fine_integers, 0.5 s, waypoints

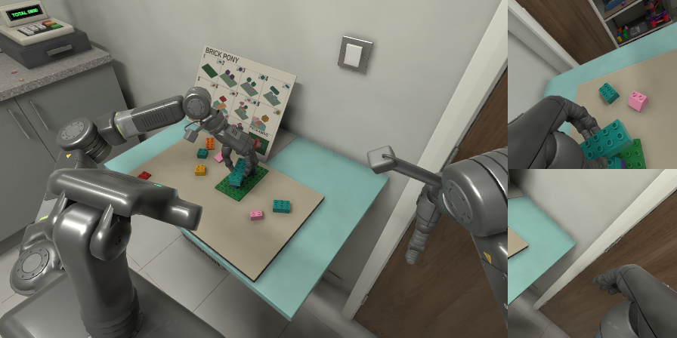R 421 -318 295, 0 0 -100, 100 0 0, 96, tips 15 -12 123, 21 106 124, 4 106 125, -13 107 122, -28 104 102. L 543 120 106, 0 0 -100, -31 95 0, 26, tips 15 -26 124, 23 -66 126, 7 -67 125, -10 -42 56, -22 -42 51. Base. Camera 58 -241 681, 61 39 -69, 53 -85 -1
42133,-31777,29498,-22198,-22191,27,9600,1495,-1204,12306,2111,10565,12424,395,10633,12532,-1255,10668,12163,-2815,10436,10223,54293,11952,10591,4956,-31007,-29,2582,1499,-2576,12420,2337,-6646,12577,685,-6670,12522,-972,-4197,5605,-2201,-4164,5066,0,0,0

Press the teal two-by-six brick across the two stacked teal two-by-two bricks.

42100,-31821,29504,-22246,-22248,18,9600,1493,-1203,12307,2113,10562,12425,394,10630,12533,-1255,10665,12164,-2815,10434,10224,57901,13727,9991,-623,-31394,87,1127,1822,-5213,11565,2150,-5185,12153,608,-5383,12034,-988,-4138,5650,-2137,-4085,5106,-76,53,3
